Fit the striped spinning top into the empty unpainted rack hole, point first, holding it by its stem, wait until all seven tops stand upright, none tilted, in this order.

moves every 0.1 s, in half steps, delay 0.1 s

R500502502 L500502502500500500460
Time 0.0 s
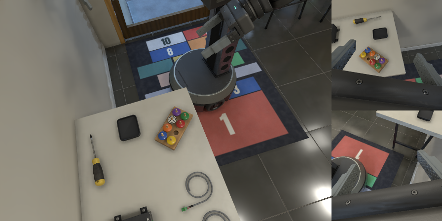C563 R420629445551560439435480426110e411591548 L514605354419556482498528596110e631580376

L498512498502496500460
L496526493505492497460
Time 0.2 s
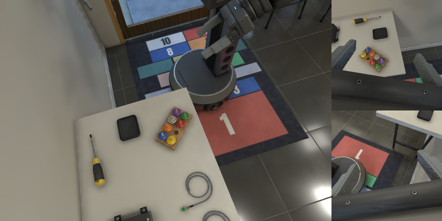C563 R420629445551560439435480426110e411591548 L514605354420557481497527596108e630580376

L491550486511486494460
L485574477512480491460
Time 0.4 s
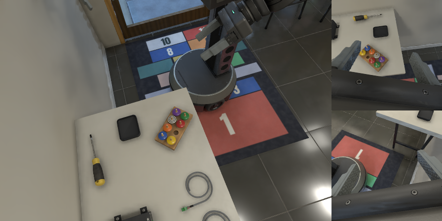C563 R420629445551560439435480426110e411591548 L512612352423560479491523597072e628579374

L480588472514478491460
L479588470514478491460
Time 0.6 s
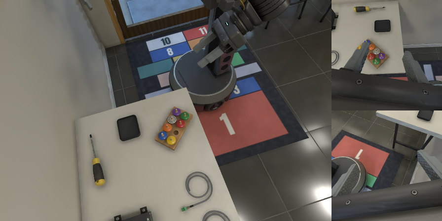C563 R420629445551560439435480426110e411591548 L510622348427564477484518597043e624580368

L479588470514478491500
L478588472514478491500
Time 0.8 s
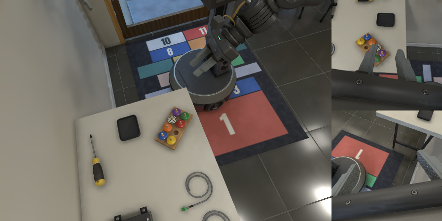C563 R420629445551560439435480426110e411591548 L508629345430567475479514597024e619581363

L476588472514478491500
L473586471514478491500
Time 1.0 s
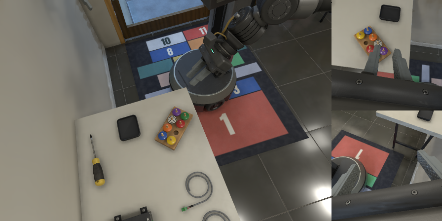C563 R420629445551560439435480426110e411591548 L505638342434571473471509595024e612583357

L472580475514478491500
L473572479514478491500
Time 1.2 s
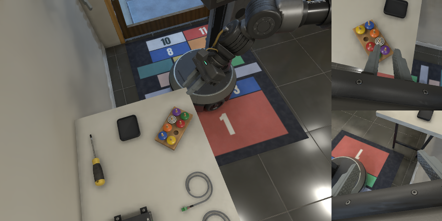C563 R420629445551560439435480426110e411591548 L501649339440575472462504593024e605587351

L476552485513480493500
L484532491509484494500
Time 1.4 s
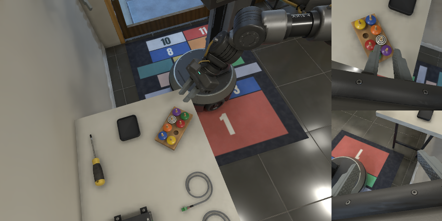C563 R420629445551560439435480426110e411591548 L499653337443577472457501590024e599592347

L493516497505490495500
hold
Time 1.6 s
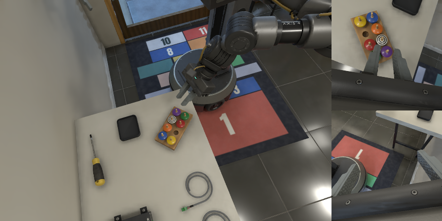C563 R420629445551560439435480426110e411591548 L498655336446579472453500588024e596594345

hold
hold
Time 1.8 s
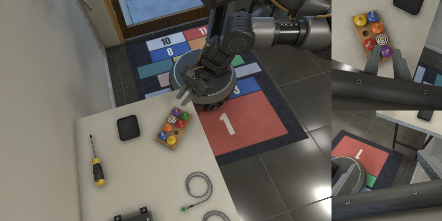C563 R420629445551560439435480426110e411591548 L498655337446579471453500588024e596594345

hold
L500502502
L501502504
hold
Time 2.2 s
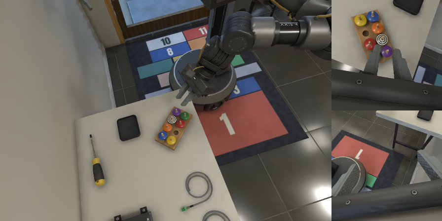C563 R420629445551560439435480426110e411591548 L498655337446579471453500588024e595594345

hold
L500504500
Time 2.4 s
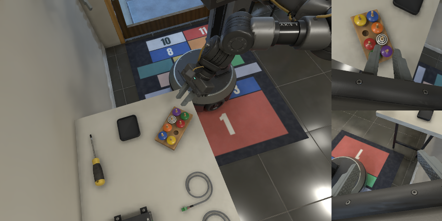C563 R420629445551560439435480426110e411591548 L498655337446579471453500588024e595594345

L492514493
L485526485
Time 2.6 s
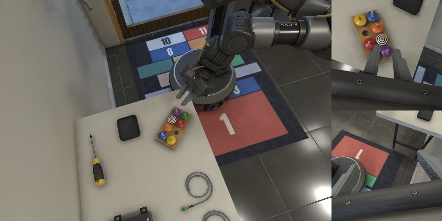C563 R420629445551560439435480426110e411591548 L498656336446579472453500588024e595595345

L475542477
L470552474
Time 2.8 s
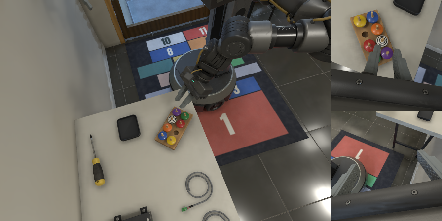C563 R420629445551560439435480426110e411591548 L496659334446579471453500588024e592597344

L473554477
L476550483
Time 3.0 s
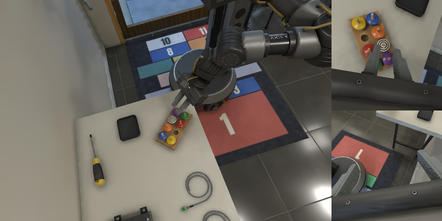C563 R420629445551560439435480426110e411591548 L492667331446580472453500589024e589600342

L481542488
L486532493
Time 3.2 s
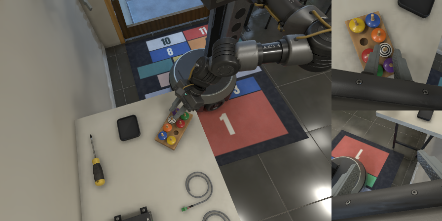C563 R420629445551560439435480426110e411591548 L489671329446580472453500589024e587603341

L491522496
L494514499
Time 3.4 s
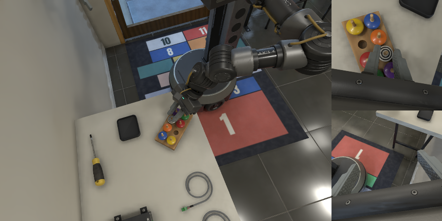C563 R420629445551560439435480426110e411591548 L488674328446579472453500589024e586605341

hold
L500502502
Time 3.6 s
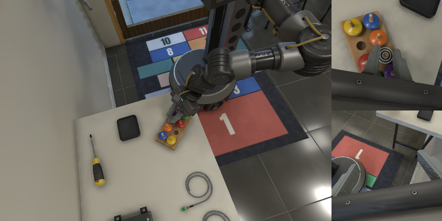C563 R420629445551560439435480426110e411591548 L488675328446579472453500588024e585605341

hold
hold
L500500502500500500494
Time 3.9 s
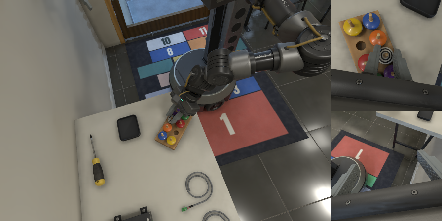C563 R420629445551560439435480426110e411591548 L488675328446579471453500588024e585605341

hold
hold
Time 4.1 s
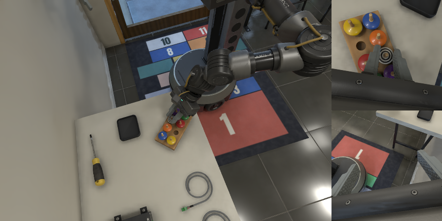C563 R420629445551560439435480426110e411591548 L488675328446580472453500588018e585605341

L500500502500500500494
hold
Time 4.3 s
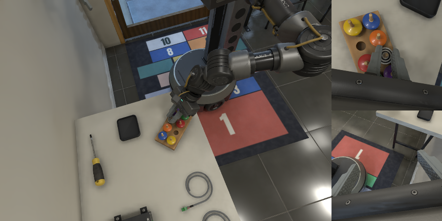C563 R420629445551560439435480426110e411591548 L488675328446580472453500588012e585605341

L500500502498500500496
hold
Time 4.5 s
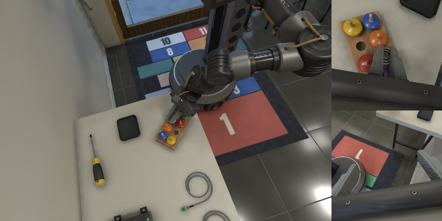C563 R420629445551560439435480426110e411591548 L488675328446579471453500588007e585605341

L503500504500500500497
hold
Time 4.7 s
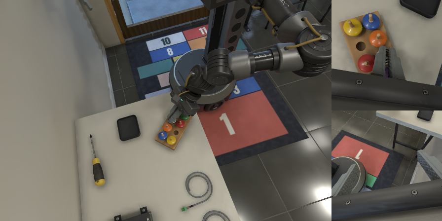C563 R420629445551560439435480426110e411591548 L488675328446579471453500588005e585605341

hold
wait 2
L500496502500500500504
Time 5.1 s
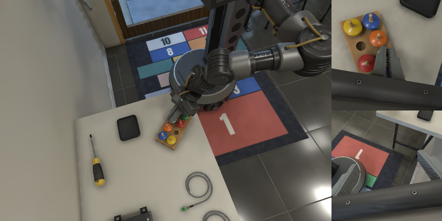C563 R420629445551560439435480426110e411591548 L488675328446579471453500588005e585605341

L500492502
L500486502
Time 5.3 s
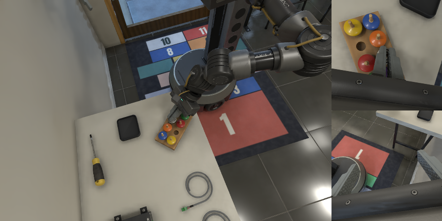C563 R420629445551560439435480426110e411591548 L488673328446579471453500588005e585605341

L500480502
L500468502
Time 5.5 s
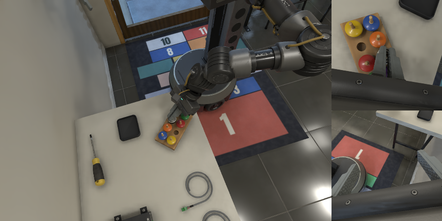C563 R420629445551560439435480426110e411591548 L488671328446579472453500589005e586604341

L502456500
L507452486
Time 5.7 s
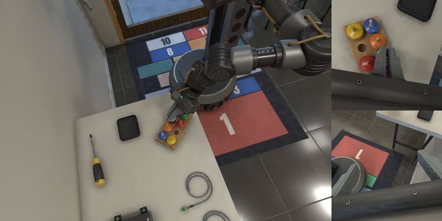C563 R420629445551560439435480426110e411591548 L488666328446579472453500589005e586603341

L510458471
L515474454
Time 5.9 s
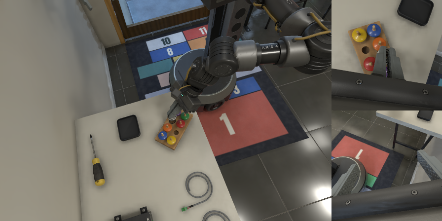C563 R420629445551560439435480426110e411591548 L489662324446579472453500588005e587602341

L515488446
L513498456
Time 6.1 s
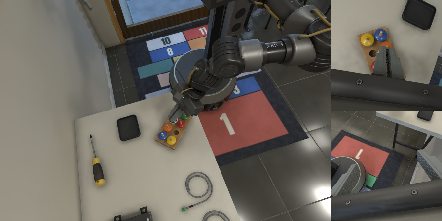C563 R420629445551560439435480426110e411591548 L491661318446580472453500589005e589601342

L509500476
L504500491
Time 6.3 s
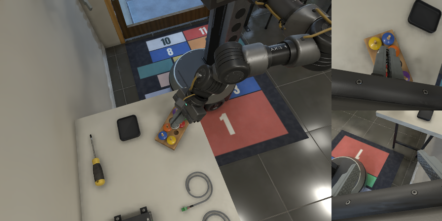C563 R420629445551560439435480426110e411591548 L491661315446580472453500588005e589600342

hold
hold
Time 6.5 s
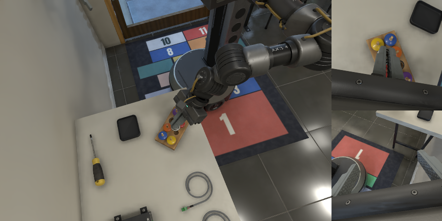C563 R420629445551560439435480426110e411591548 L491661315446579471453500588005e589600342

hold
L502516502
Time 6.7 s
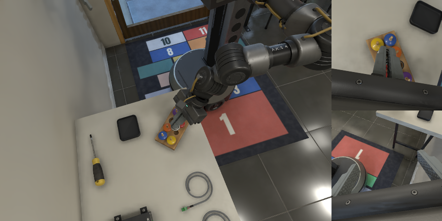C563 R420629445551560439435480426110e411591548 L491661315446579471453500588005e589600342

L502532502
L503542504
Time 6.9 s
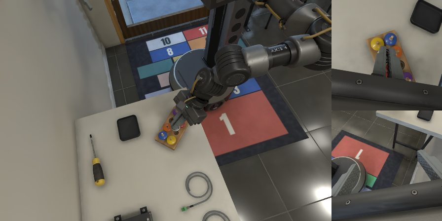C563 R420629445551560439435480426110e411591548 L491664315446580472453500588005e589600342

L501544504
L500538502
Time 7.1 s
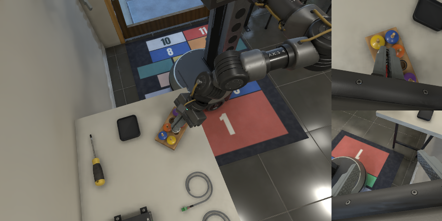C563 R420629445551560439435480426110e411591548 L491669315446580472453500588005e589601342

L500530502
L502520502
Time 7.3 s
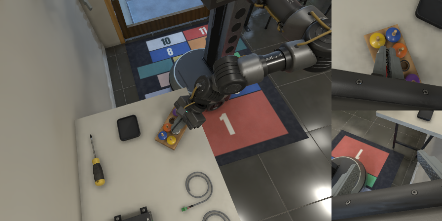C563 R420629445551560439435480426110e411591548 L491672315446579472453500589005e588602342

L502516502
L500508502
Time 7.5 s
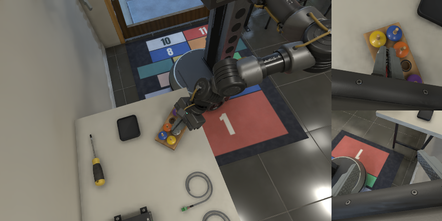C563 R420629445551560439435480426110e411591548 L491674315446579472453500588005e588602342

L501506504
hold
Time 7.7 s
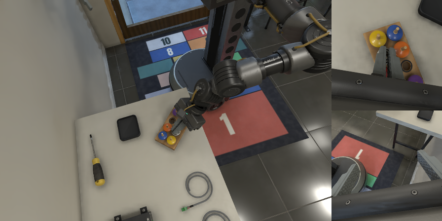C563 R420629445551560439435480426110e411591548 L491675315446579471453500588005e588602342

hold
hold
hold
